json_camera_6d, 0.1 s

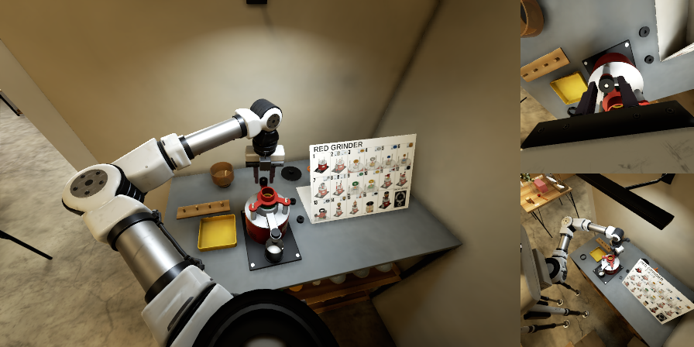R 13 19 609, 0 73 69, 100 -2 2, 37. Base. Head 4 44. Camera 632, 0 -72 -69
{"arm": {"position": [0.013, 0.019, 0.609], "rotation": [-0.030, -0.688, 0.725, 1.000, -0.019, 0.024], "gripper": 0.037}, "base": [0.000, 0.000, 0.000], "head": [0.065, 0.761]}

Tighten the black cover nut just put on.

{"arm": {"position": [0.013, 0.018, 0.609], "rotation": [-0.497, -0.597, 0.630, 0.868, -0.341, 0.362], "gripper": 0.037}, "base": [0.000, 0.000, 0.000], "head": [0.064, 0.762]}
